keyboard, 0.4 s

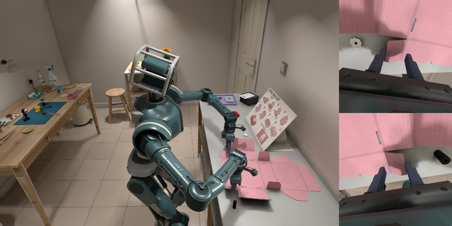R 278 878 790, 2 99 16, -14 16 -98, 46. L 321 880 1075, -3 99 -16, -15 -16 -98, 46. Base. Camera 935, -3 49 87, 100 5 0

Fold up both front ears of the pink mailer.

R> a3 f9 s18 i3 x1 L> d3 f10 w18 k3 j1 x1
